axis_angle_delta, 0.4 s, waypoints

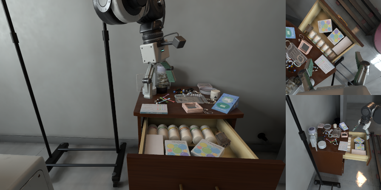R 483 -360 282, 4 -17 -98, -82 56 -13, 126. Base. Camera 0 -345 441, 93 10 -35, 9 -100 -3

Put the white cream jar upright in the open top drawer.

position: -2.6 -14.5 -10.8; rotation: -0.30 0.87 -0.39 11.8
base: 0.0 0.0 0.0
